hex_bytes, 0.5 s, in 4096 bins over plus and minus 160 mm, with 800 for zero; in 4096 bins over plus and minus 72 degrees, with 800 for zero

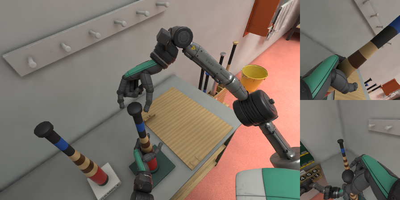R -85 345 288, -18 74 -65, -96 1 28, 38, tips 15 10 124, 15 83 126, 6 43 74, -10 40 66, -22 39 60. L -56 619 318, 62 11 78, 78 1 -63, 52, tips 15 -13 125, 21 -80 125, 4 -80 125, -12 -81 122, -27 -83 109. Base. Camera 839, -9 75 66, 99 11 0

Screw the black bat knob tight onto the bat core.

800800800800800800999800800800800800800800800800800800800800800800800800800800800800FFF8505DD78080F90E7E280290F7C88017B780085482280C800800800
